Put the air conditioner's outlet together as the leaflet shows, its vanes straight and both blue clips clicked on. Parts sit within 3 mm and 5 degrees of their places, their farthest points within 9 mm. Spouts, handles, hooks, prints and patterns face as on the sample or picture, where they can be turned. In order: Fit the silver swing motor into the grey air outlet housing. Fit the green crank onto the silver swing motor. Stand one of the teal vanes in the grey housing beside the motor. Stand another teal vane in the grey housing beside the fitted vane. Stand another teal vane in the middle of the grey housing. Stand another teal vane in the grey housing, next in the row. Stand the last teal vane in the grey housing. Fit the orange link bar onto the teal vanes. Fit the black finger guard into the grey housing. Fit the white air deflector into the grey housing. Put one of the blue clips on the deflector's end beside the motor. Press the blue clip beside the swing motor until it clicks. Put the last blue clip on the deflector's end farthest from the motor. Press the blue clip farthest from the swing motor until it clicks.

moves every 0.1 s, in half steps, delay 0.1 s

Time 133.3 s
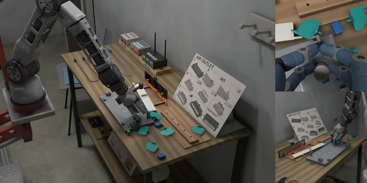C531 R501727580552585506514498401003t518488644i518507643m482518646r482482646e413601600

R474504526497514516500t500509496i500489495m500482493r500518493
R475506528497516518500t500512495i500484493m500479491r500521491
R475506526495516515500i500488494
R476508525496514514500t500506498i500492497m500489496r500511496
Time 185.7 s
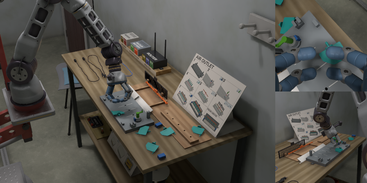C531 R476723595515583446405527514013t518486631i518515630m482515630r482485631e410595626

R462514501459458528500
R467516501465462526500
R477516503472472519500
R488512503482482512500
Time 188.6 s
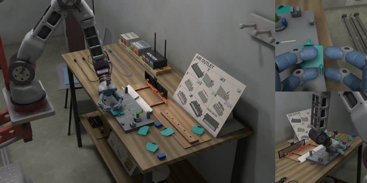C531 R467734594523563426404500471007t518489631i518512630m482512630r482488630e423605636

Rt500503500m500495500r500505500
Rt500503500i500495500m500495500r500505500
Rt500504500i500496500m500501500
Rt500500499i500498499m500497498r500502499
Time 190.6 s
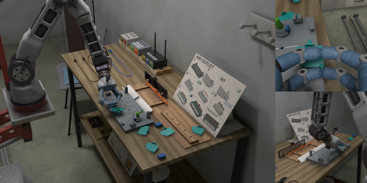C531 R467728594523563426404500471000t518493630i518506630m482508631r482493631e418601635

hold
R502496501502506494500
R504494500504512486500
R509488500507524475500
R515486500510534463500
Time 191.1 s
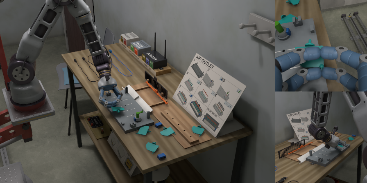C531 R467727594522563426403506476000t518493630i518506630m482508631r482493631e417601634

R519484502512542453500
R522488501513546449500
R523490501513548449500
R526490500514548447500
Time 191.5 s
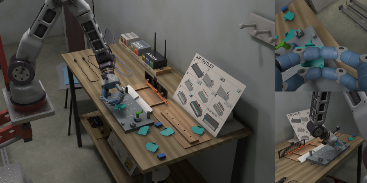C531 R471724594520563425408538507000t518493630i518506630m482508631r482493631e417600634

R526490500514548447500
R524490500514548447500
R526492500513548449500
R526494500514548447500
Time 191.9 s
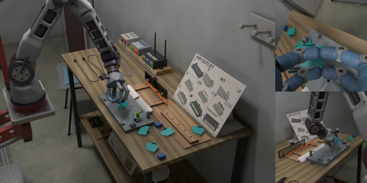C531 R476722594518564425435565540000t518493630i518506630m482508631r482493631e418601634

R526496500514548447500
R526496500514546447500
R526496500513546449500i500498499m500495498r500504498
R527496499514548447500
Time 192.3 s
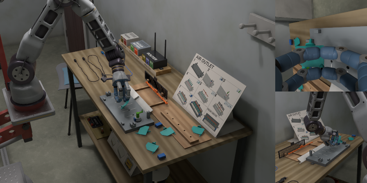C531 R481721595517565426479575562000t518493630i518506630m482508631r482493631e419602633

R526498500514548447500
R526498500514548447500
R526498500513548449500
R524498500514548447500
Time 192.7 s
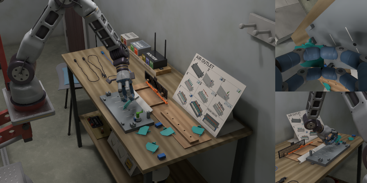C531 R487721595516567428528567569000t518493630i518506630m482508631r482493631e421603633

R524500500514548447500
R524502500514546447500
R524506500513546449500
R522506501513548449500
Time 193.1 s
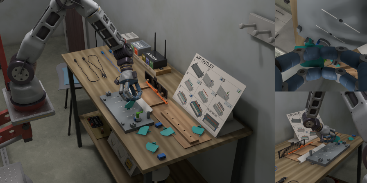C531 R492721595517569429570542558000t518493630i518506630m482507631r482493631e422604632

R520508500513546451500
R517508501511540455500
R511510500508530466500
R506508501505518478500
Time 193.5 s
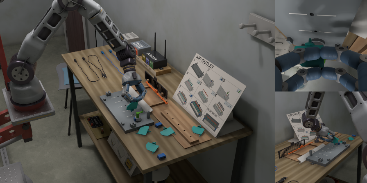C531 R496723595518569430593511535000t518493630i518506630m482507631r482493631e425606632

R503504499502508490500
R500500500502502496500
hold
Rt500501499
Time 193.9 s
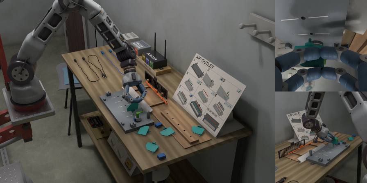C531 R496723595519570431595504530000t518493630i518506630m482507631r482493631e426606632

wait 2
R500504500498500499500
R500506500494500498500
R499512502491498496500
R501514503489498495500
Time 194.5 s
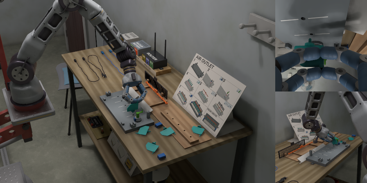C531 R496724595519569430595504530000t518493630i518506630m482507631r482493631e426607632

R501514503491498496500
R500512500
R500510500
R500512500498500499500
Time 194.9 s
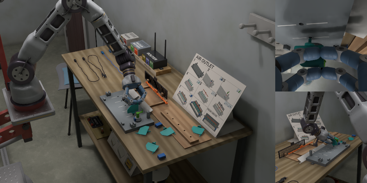C531 R496726595522564426595503531000t518493630i518506630m482507631r482493631e429609634

R500512500
R499512502
R500510500
R500506500
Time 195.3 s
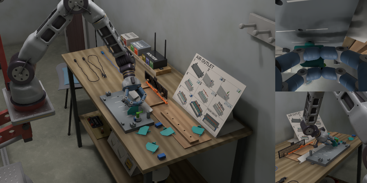C531 R496729595522563426595503531000t518493630i518506630m482507631r482493631e430611634

R500504500
hold
hold
hold
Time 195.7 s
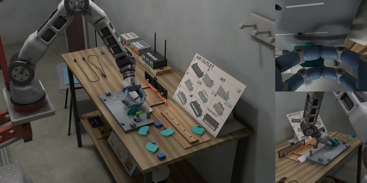C531 R496730595522563426595503531000t518493630i518506630m482508631r482493631e431611634

Ri500499499m500497498r500503498
Rt500497500i500504500m500501499r500498499
Rt500492501i500509500m500506499r500493499
Rt500491501i500509500m500508499r500491499
Rt500494500m500508500r500492500
hold
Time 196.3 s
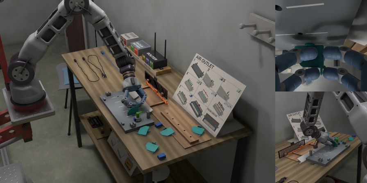C531 R496730595522563426595503531010t518486631i518512630m482511630r482488630e431611634

hold
hold
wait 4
R500494500
R500484500
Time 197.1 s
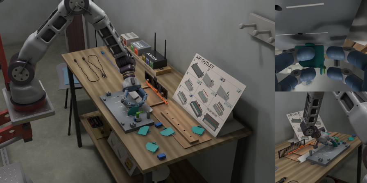C531 R496730595522563426595503531015t518484630i518515630m482516631r482484630e431611634

R500470500
R500460500
R502452496505502498500
R506450487512506497500
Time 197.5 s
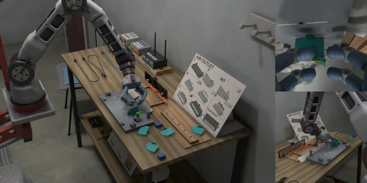C531 R496725595522563426595503531015t518484630i518515630m482516631r482484630e428608634

R514460462531518494500
R525474437548528490500
R534488417558534486500
R536500411559536484500
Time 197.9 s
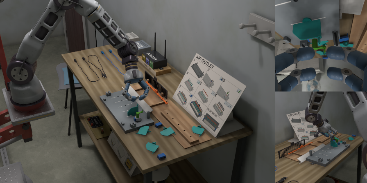C531 R499717589517576437598494520015t518484630i518515630m482516631r482484630e421603626

R537508409559534484500
R536514411559534484500
R536520411559534484500
R534526410559534484500
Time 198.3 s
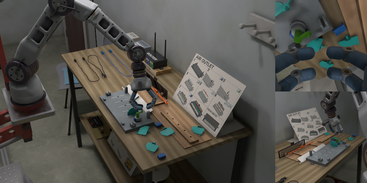C531 R506718572514594469598482490016t518484630i518516630m482516631r482484630e422605609

R535530408559532484500
R536534411559532484500
R532540420557532483500
R527542433550530485500
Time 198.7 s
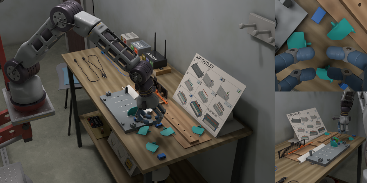C531 R514724554520598505590483461016t518484630i518516630m482516631r482484630e428616589

R518536453538522488500
R511528474525514493500
R504514491512506497500
hold
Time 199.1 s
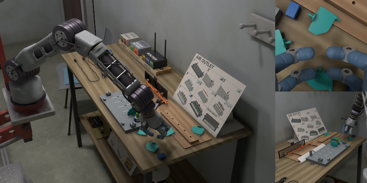C531 R518731545530591527582490443016t518484630i518516630m482516631r482484630e431628574

hold
hold
R500508500500502500500
R498516499500504500500
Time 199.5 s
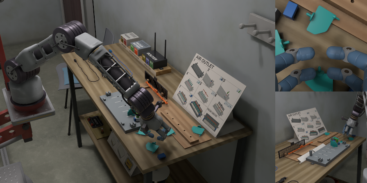C531 R519732544531591529581491442016t518484630i518516630m482516631r482484630e431629573

R496528500
R496532500
R498528499
R500518500
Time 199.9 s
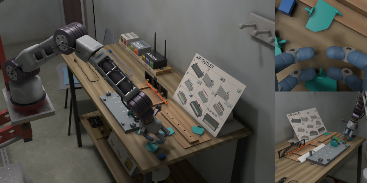C531 R518737544531591528580491441016t518484630i518516630m482516631r482484630e432631573

hold
hold
hold
Rt500504500i500497500m500496500r500503500
Rt500506500i500496500m500495500r500505500
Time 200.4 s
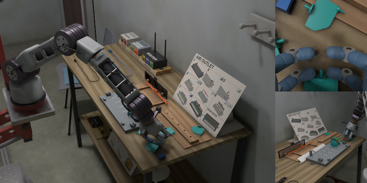C531 R518739544531591528580491441016t518484630i518516630m482516631r482484630e433632572

Ri500496500m500495500
Rt500504500i500496500m500495500r500505500
Rt500503500i500496500m500495500r500505500
Rt500503500i500496500m500495500r500505500
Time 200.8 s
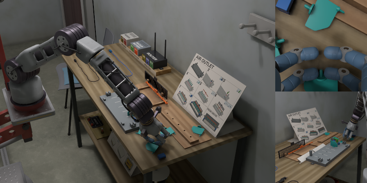C531 R518739544531591528580491441006t518490630i518512630m482511631r482488630e433632572

Rt500503500i500496500m500495500r500505500
Rt500504500i500496500m500500499r500499500
Rt500499500i500499500m500498499r500502499
Rt500501498i500496497m500494496r500506496
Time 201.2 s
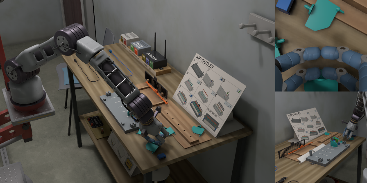C531 R518739544531591528580491441000t518493631i518507630m482508632r482491631e433632572

R500498500t500500499i500498498m500496498r500504498
R500494500t500502498i500496498m500494497r500506497
R500490500t500500499i500499499m500496498r500503498
R500484500
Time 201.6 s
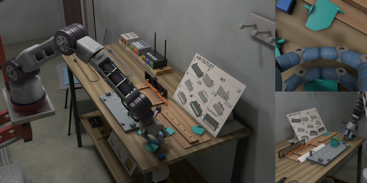C531 R518738544531591528580491441000t518493630i518506629m482508631r482492631e433632572

R500486500
R500492500t500501500
Rt500503499i500496498m500493496r500507496
Rt500505498i500494497m500491495r500509495
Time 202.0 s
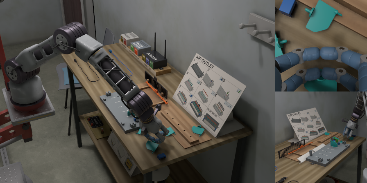C531 R518736544531591528580491441000t518493629i518506629m482507631r482491630e432630573

R500500500t500503498i500496498m500493496r500507496
R500500500500502500500t501500500i500500501m500497498r500504498
R501500498500508500500i500500501
R503500497497514501500i500499500
R506500492497524503500i500499499
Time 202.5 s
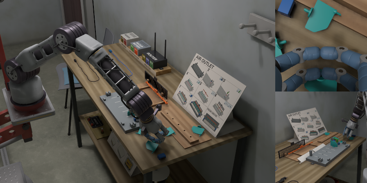C531 R518736544532591527578491438000t519493630i518506630m482508631r482492630e432630573

R508498491496534505500
R509498489495540507500
R511500490495540507500
R510500487495540507500
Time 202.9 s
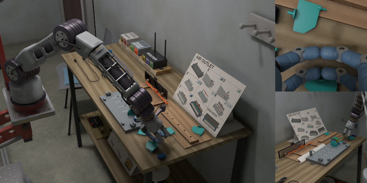C531 R520736542534593517562491422000t519493630i518506629m482508631r482492630e432628575

R509502489496538505500
R507508494497526503500
R503516497497514501500
R500516500
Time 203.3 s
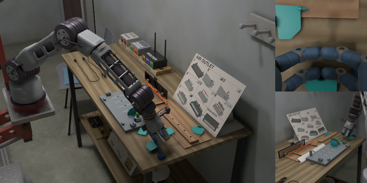C531 R522737540534594507543491410000t519493630i518506629m482508631r482492630e433627578

R500512500
hold
hold
hold
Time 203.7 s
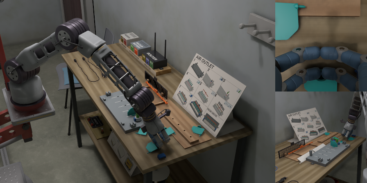C531 R522739540534594506542491410000t519493630i518506629m482508631r482492630e433628578

Rr500503498
Rt500498500i500502500m500500499r500501499
Rt500494501i500507501m500505500r500495500
Rt500491502i500510501m500509500r500492500
Rt499492500r500492500
Rt499496500
